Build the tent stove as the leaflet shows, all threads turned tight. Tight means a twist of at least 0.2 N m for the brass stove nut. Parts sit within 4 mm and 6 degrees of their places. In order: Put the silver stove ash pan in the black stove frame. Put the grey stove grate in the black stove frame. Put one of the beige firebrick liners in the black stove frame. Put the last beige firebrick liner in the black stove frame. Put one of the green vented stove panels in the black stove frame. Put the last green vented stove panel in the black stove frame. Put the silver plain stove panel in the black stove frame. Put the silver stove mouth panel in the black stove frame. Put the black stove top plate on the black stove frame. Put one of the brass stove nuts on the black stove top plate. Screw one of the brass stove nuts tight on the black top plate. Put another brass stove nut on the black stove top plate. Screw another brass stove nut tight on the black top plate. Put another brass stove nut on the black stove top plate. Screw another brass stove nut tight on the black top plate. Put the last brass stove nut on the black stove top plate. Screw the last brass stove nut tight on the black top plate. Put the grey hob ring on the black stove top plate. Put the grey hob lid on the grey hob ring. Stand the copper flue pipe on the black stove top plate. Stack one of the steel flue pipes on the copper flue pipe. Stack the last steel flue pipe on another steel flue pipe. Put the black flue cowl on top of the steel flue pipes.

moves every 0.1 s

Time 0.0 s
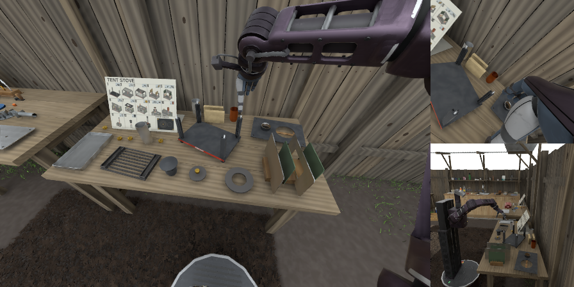C546 R520556350500600500513500599081t513490603i518589604m503590605r489590602l476588586e570508283 E508546

R499499499
hold
Ri501500500r500491501l500498501
Rm501500500r500464495l502480506
Ri502500500m502500500r502447473l505455497
Rr502457456l506449473
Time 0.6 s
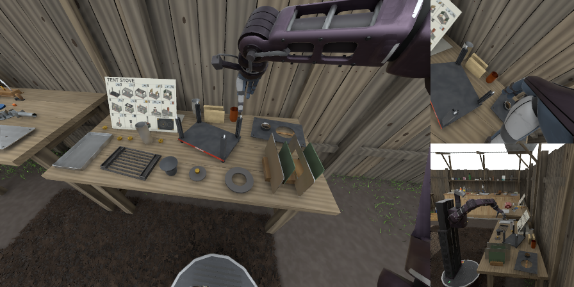C546 R520556350500600500513500599081t513490603i519589604m504590605r489552595l478565591e570508283 E508546

Rl503469461
Rr501497482l502490471
Rl500500487
Rr500501496l501500495
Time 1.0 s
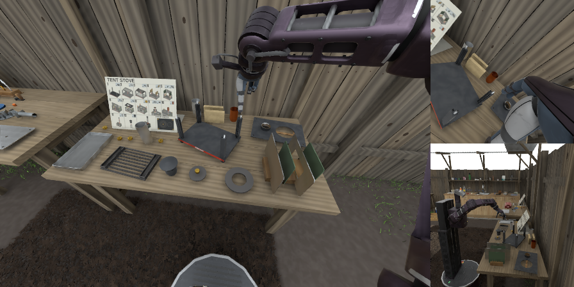C546 R520556350500600500513500599081t513489603i520589604m505590605r492533559l482532553e570508283 E508546

R498500499
R494501498499501503500r500500498
R489503495498503508500r500500499e500500500
R482504492496505514500e501500499
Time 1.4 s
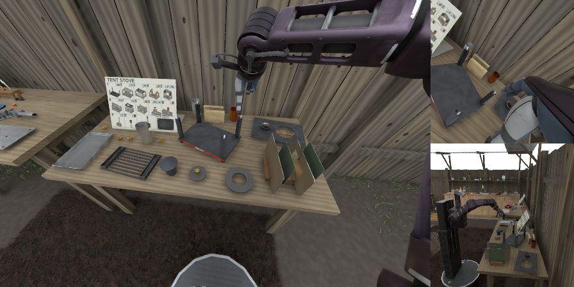C546 R519556350497600499514501599081t513489603i520589604m505590605r492534556l482533550e570509284 E508546

R475505488494507521500e502500499
R468504485491510527500e502501500
R463503482488514532500e503501499
R459500480484517536500e503501499
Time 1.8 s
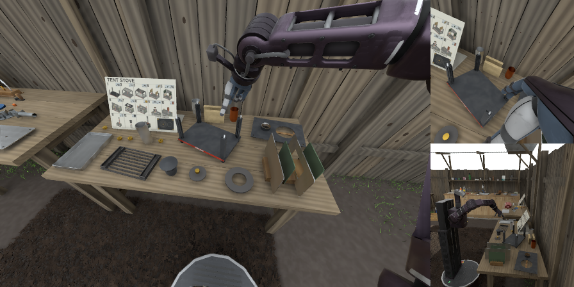C546 R506558344462592491524519595081t513489603i520589604m505590605r492534556l482533550e571509283 E508546

R456495478480521541500e503501499
R454488477474526545500e504501499
R456482479469530547500e504501499
R460477482463533548500e505502499
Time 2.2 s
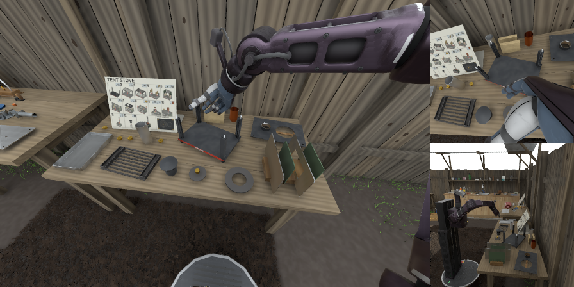C546 R488553336415551488529563572081t513489603i520589604m505590605r492534556l482533550e572509283 E508546

R466473488457536549500e505502499
R473471494450539550500e506503499
R482472502444542551500e506503499
R492477508440544551500
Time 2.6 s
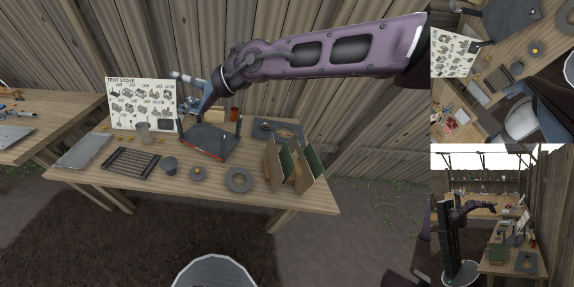C546 R477541335404491526493599509081t513489603i520589604m505590605r492534556l482533550e573509282 E508546

R501484513437544550500
R510492516435544549500
R518503518435544548500
R524513517435545547500e505502498
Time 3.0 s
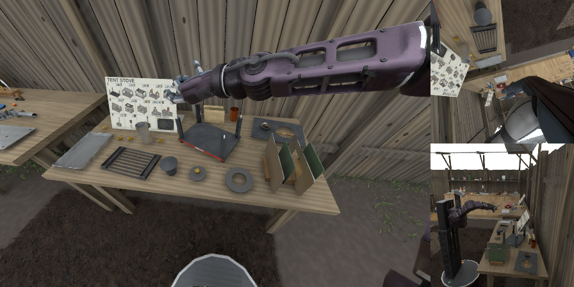C546 R480536342443486581432563463081t513489603i520589604m505590605r492534556l482533550e576510282 E508546

R528523513437546547500e505502498
R531530507440547545500e505501498
R534536500444548543500e505502498
R535539494449548539500e504501498
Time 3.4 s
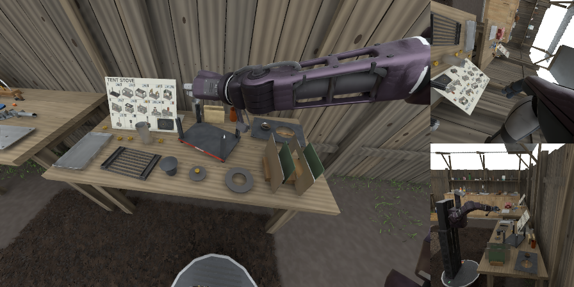C546 R495550346496551586402479508081t513489603i520589604m505590605r492534556l482533550e578511281 E508546

R534540488454549535500e503501498
R532538483459547530500e502500498
R531536479464546525500e502499498
R529532476470543520500e502499499
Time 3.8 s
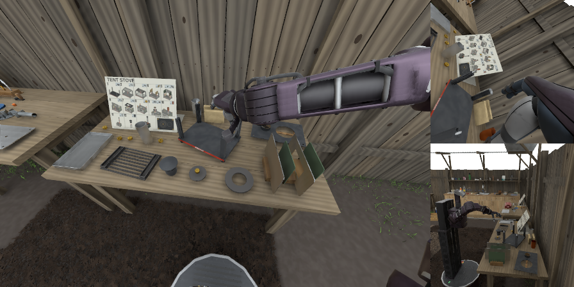C546 R509566339507591542444469577081t513489603i520589604m505590605r492534556l482533550e579511280 E508546

R526528475475540516500e502500499
R523523476479536512500e501500499
R520519477483531508500
R516514480486525505500
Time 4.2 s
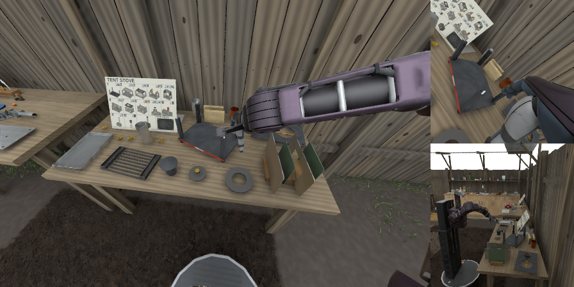C546 R519576329502599510493490599081t513489603i520589604m505590605r492534556l482533550e580512280 E508546

R512510484490519503500
R507506489494513502500
R503503494497507500500
hold
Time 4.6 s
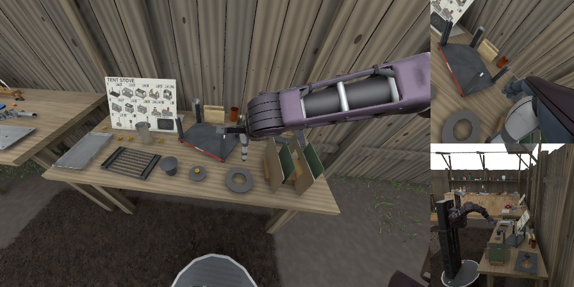C546 R522579324500600500513500599081t513489603i520589604m505590605r492534556l482533550e580512280 E508546

R499500499
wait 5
R498499499
hold
hold
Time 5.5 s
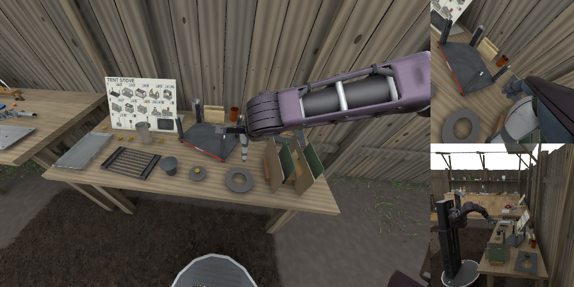C546 R522579324500600500513500599081t513489603i520589604m505590605r492534556l482533550e580512280 E508546

hold
B501501501
B504504503
R498500500 B508509507
B513515511
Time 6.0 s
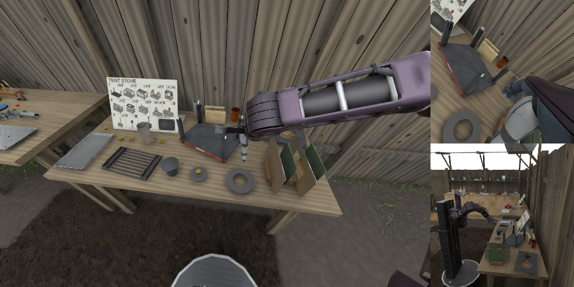C546 R522579324500600500513500599081t513489603i520589604m505590605r492534556l482533550e579512281 E508546

B518521515
B523527519
B528532523
B531536526
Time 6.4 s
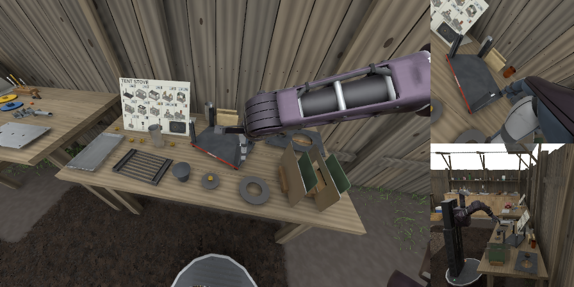C546 R522579324500600500513500599081t513489603i520589604m505590605r492534556l482533550e579511280 E508546

B535540530
B538544533
R499500500 B541549535
B543552537
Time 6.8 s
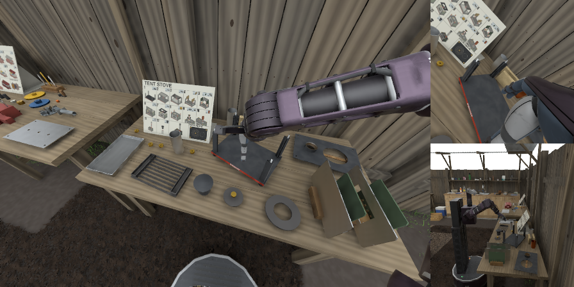C546 R522579324500600500513500599081t513489603i520589604m505590605r492534556l482533550e579512280 E508546

B545553538
B546555540
B548557541
B549558542
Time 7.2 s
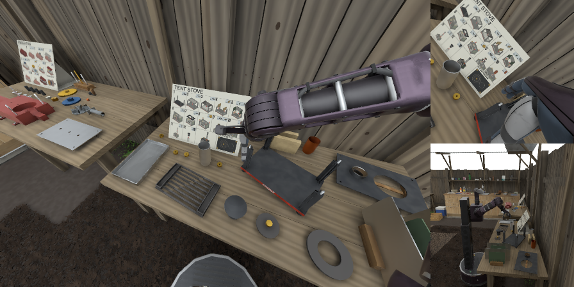C546 R522579324500600500513500599081t513489603i520589604m505590605r492534556l482533550e579512280 E508546

B548557542
B547557541
B547556540
B545554539
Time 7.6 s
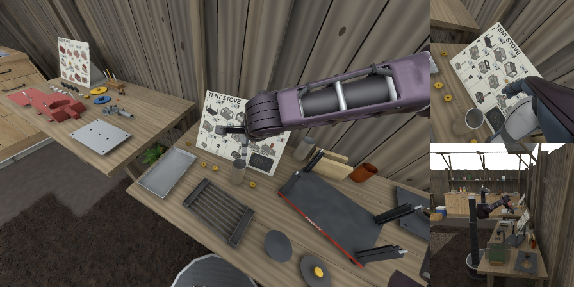C546 R522579324500600500513500599081t513489603i520589604m505590605r492534556l482533550e580512280 E508546

B544552538
B541548535
B538544532
B535541530
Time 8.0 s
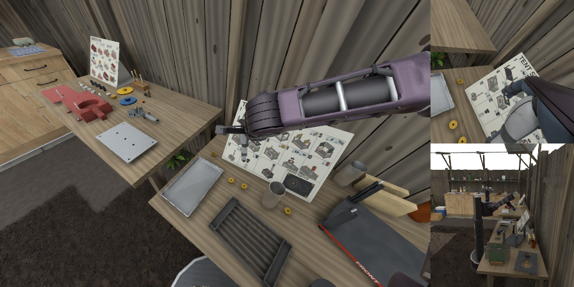C546 R522579323500600500513500599081t513489603i520589604m505590605r492534556l482533550e580511279 E508546

B531537527
B527531523
B523526519
B519522516
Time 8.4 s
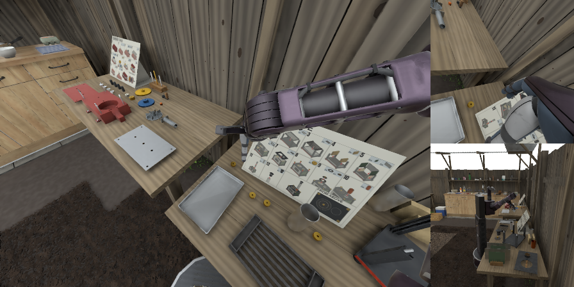C546 R522579323500600500513500599081t513489603i520589604m505590605r492534556l482533550e580511279 E508546

B514516512
B509510508
B504504503
hold
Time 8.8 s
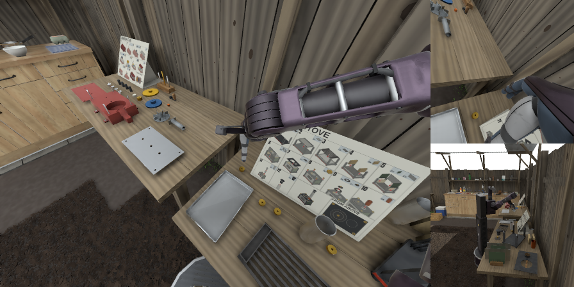C546 R522579323500600500513500599081t513489603i520589604m505590605r492534556l482533550e580511279 E508546

hold
hold
hold
hold
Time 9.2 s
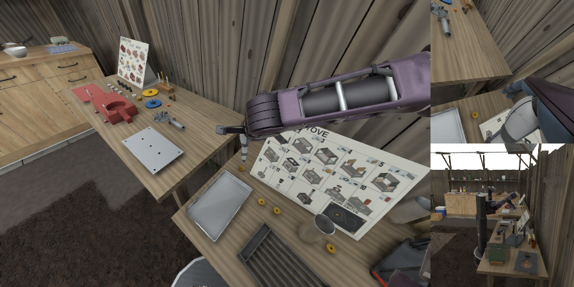C546 R522579324500600500513500599081t513489603i520589604m505590605r492534556l482533550e580512280 E508546

hold
hold
R499504497500494500500t500510501i500487501m500489500
R498510494499486500500t500512501i500485501m500488500
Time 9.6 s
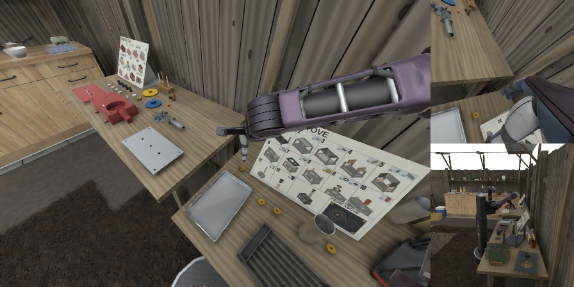C546 R522580323500600500508500600075t513495604i520581606m505584605r492534556l482533550e581512280 E508546

R499516491499477500500t500514501i500487500m500488500
R499519490498470500500t500512500i500489500m500488500
R499519490498466500500t500512500i500488500m500488500e522517492
R498518490498464499500t500512500i500488500m500488500
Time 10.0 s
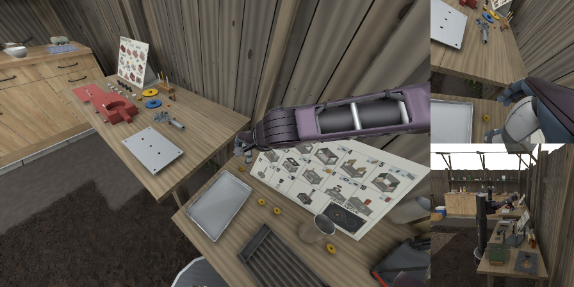C546 R522587320501600498475502597048t513509605i520567606m505570605r492534556l482533550e588519278 E508546

R497517490498463499500t500511500i500489500m500488500
R498516491498463499500t500510500i500495500m500495500
R498515492498463499500t500503500i500497500m500495500
R498515492499463499500t500504500m500496500
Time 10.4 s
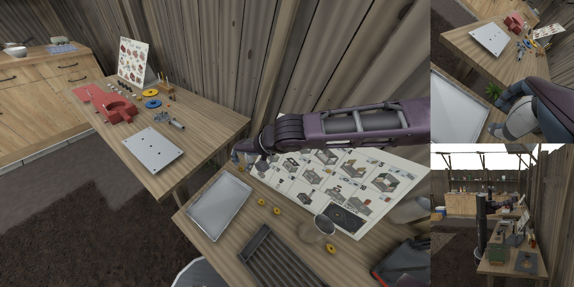C546 R521594316504600496427506568026t513520605i520558606m505559606r492534556l482533550e593523276 E508546

R498514492499463498500t500506498i500495499m500495499r500500499l500500499
R498514492499463498500t500501500i500499500m500499500l500501500
R498513492500463498500t499500500m500499500l500501500
R498513492500462498500t500498500m500501500l500500501
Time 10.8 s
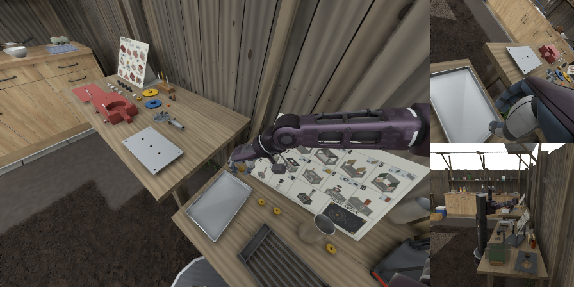C546 R521599313508600497406508532021t512522604i520556605m505557605r492534555l482533550e594530278 E508546

R498513492500462498500
R498513492500462498500e492521514
R498513492500463498500e490517514
R499513492501463498500t500500501e488515514
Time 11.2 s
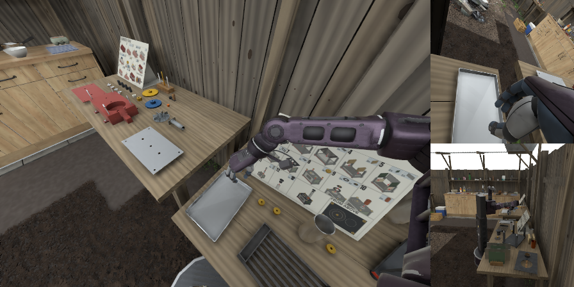C546 R521604311510599502402511483022t513522604i520556605m505557605r492534555l482533551e592539283 E508546

R499513492501463498500e487514514
R499513492502463498500
R499513492502463498500
R498513492502463498500
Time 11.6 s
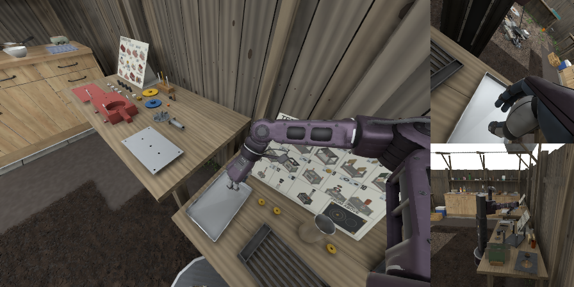C546 R521609308510599510426514434022t513522605i520556605m505557605r492534555l482533551e587544288 E508546

R499513492502463498500e481505514
R499513492502463498500e478496514
R499513492502464498500e476488513
R499514491502463499500e476488512
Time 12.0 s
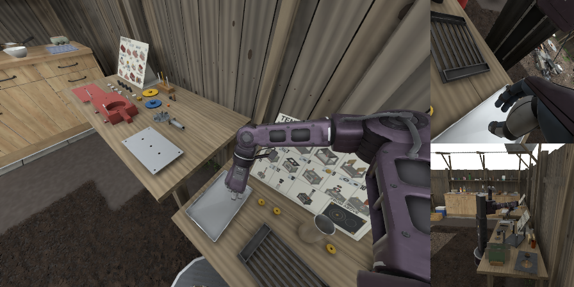C546 R521615305505599516467517407022t513522605i520556605m505557605r492534555l482533551e579544294 E508546

R499514491502464499500e475487511
R500514491502463500500e479492509
R500515491503463500500e481498508
R499515491502463500500e478495508
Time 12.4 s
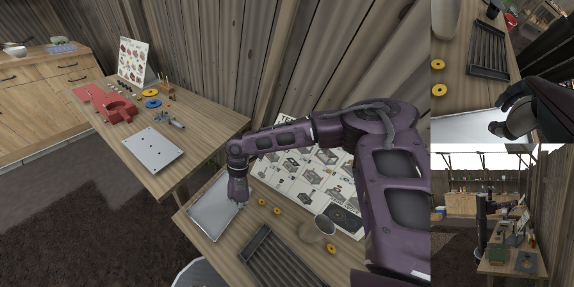C546 R521620302497598520509520402022t513522605i520556605m505557605r492534555l482533551e571541298 E508546

R499516490502464500500e477496508
R499517490502464500500e480500507
R499519489502465501500e485506506
R500519489502468501500
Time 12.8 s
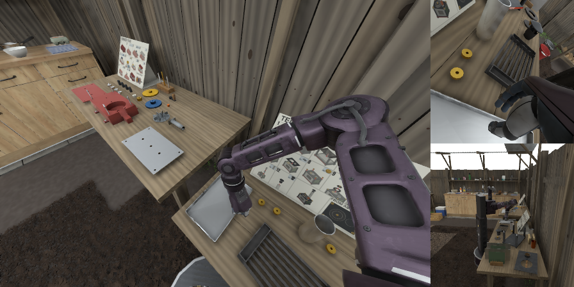C546 R521628298486597518559523422022t513522605i520556605m505557605r492534555l482533551e563541300 E508546

R499515491501476501500e495512503
R499511493501484501500
R499506497500492500500
R499502499500497500500
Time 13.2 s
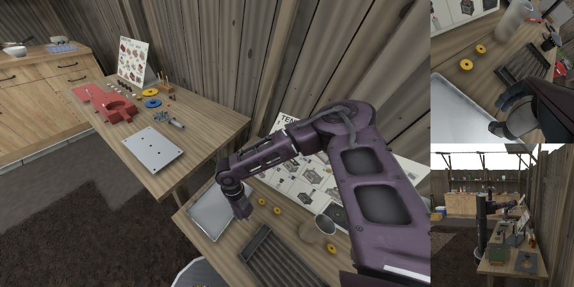C546 R520631296482597516572524435022t513522605i520556605m505557605r492534555l482533551e561544301 E508546

hold
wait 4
R500500499
hold
hold
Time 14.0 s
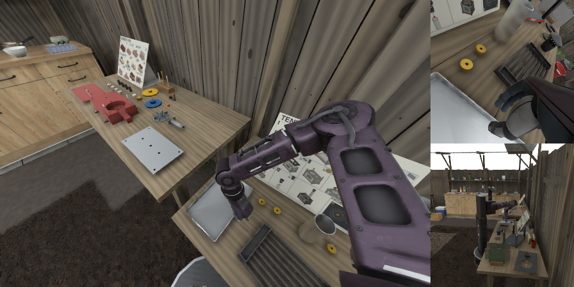C546 R520632296482597515573524435022t513522605i520556605m505557605r492534555l482533551e562544301 E508546

hold
R499508499
R499517499
R499523498
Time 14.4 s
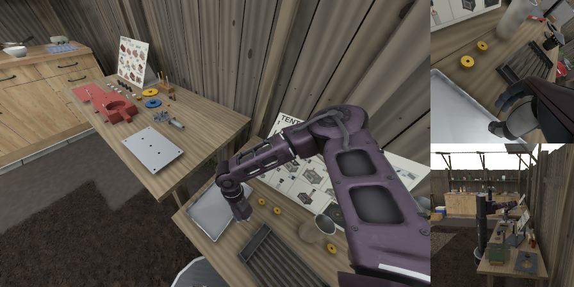C546 R520636296482597515573524435022t513522605i520556605m505557605r492534555l482533551e561547302 E508546

R499522499
R499518499
R499513499
hold
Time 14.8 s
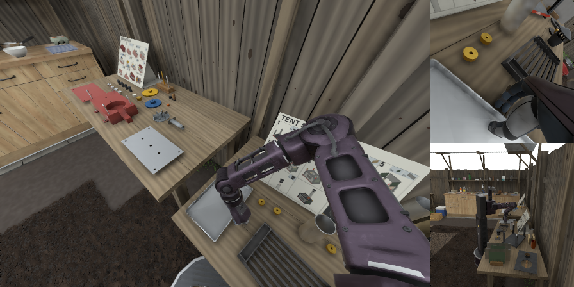C546 R520642295482597515573524436022t513522605i520555605m505557605r492534555l482533551e560552302 E508546

R499503499
hold
Ri500502501
Ri500503501m500500501
Rt500506500i500497501m500496501
Ri500496500m500496500
Rt500507499i500496500m500495500
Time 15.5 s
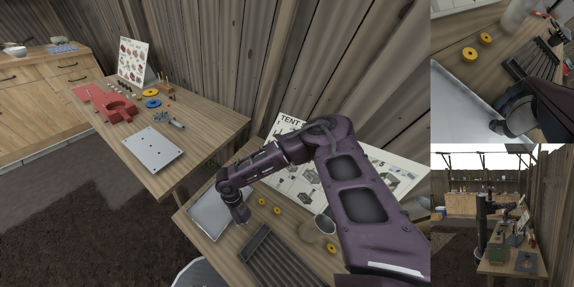C546 R521642295482597515573523436017t513524605i520553605m505555605r492534555l482533551e560553303 E508546

R498502501t500506500i500495500m500495500
Rt500505499m500495500
Rt500504500i500496500m500495500
Rt500505500i500496500m500495500
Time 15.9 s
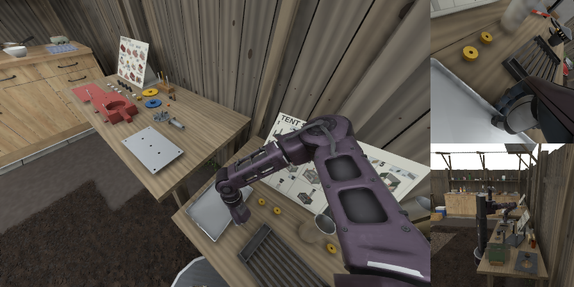C546 R520642295482597515573524436003t513531604i520546605m505548605r492534555l482533551e560553302 E508546

Rt500499500i500496500m500495500
Rt500502500i500500499m500499500
Rt502518492i498493496m499493495r500500499l500500498
Rt505534481i497487493m499487491r500500498
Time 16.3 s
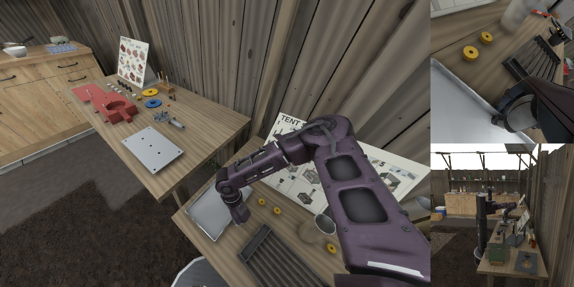C546 R520642295482597515573524436000t513533604i519544604m505545605r492534555l482533550e560553302 E508546

Rt507541471i496481490m499482487r500500497l501500498
Rt506539473l501500498
Rm499481488r500500498
Rr500500498l500500498
Ri496481490m499482488r500500498l500500498
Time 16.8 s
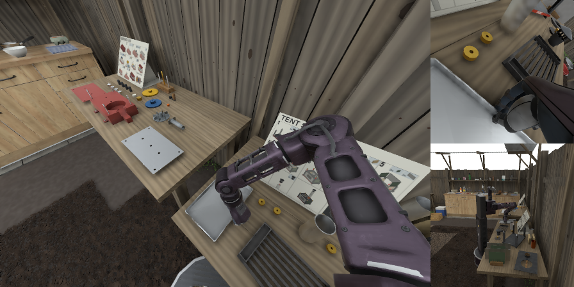C546 R520643295482597515573524436000t513534604i519544604m505544604r492533551l482533546e560553302 E508546

hold
R500499500501500500500r500500498l500500498
R500495499503500502500
R500489499505500505500
R500482499505500506500
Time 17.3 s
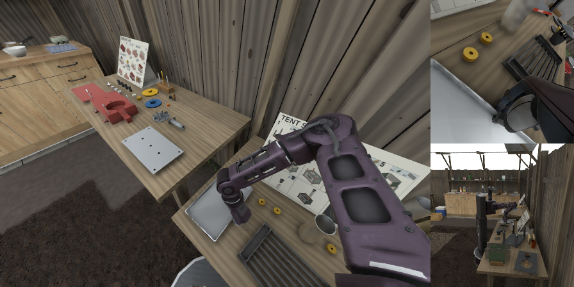C546 R520641295480596518572527436000t513534604i519543605m505545604r492533549l482533544e561551302 E508546

R500478499505500506500r500501499l500501499e514480495
R499475499e509477496
R499475499
R499476499
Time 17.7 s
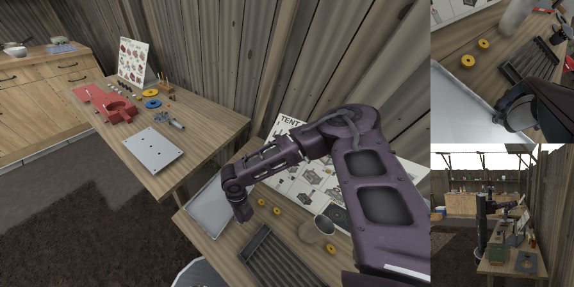C546 R520634295475594522571533437000t513534604i519544605m505545605r492534548l482534544e565545300 E508546

R499481499r499501499l500501499
R499488500
R499494499
hold
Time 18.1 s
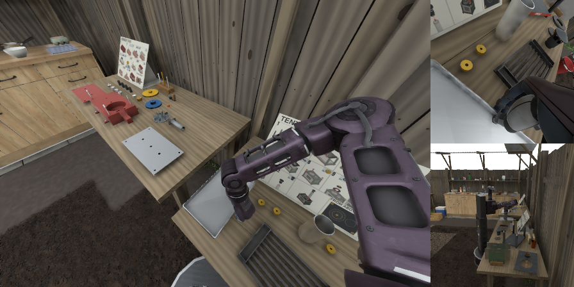C546 R520629295475594522571533437000t513534604i519544605m505545605r491535547l482535543e566542300 E508546

hold
hold
R500490501
R501481503
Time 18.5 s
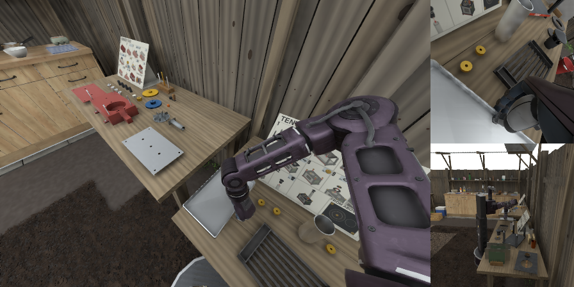C546 R521627295475594522571533437000t513534604i519544605m505545605r491535547l482535543e566541299 E508546

R503467507502500502500
R505458509e510466486
R507451512501502501500e508457482
R506450513501504501500e507461481
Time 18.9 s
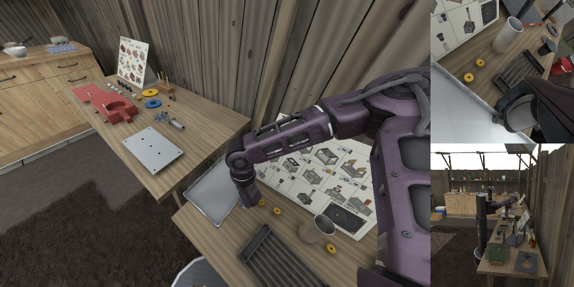C546 R523611300475594522570533436000t513534604i519544605m505545605r491535547l482535543e569528295 E508546

R504460510501512501500e510474484
R503473506502519501500e507486489
R501483504502524501500e506491492
R500486503502525501500e505493493
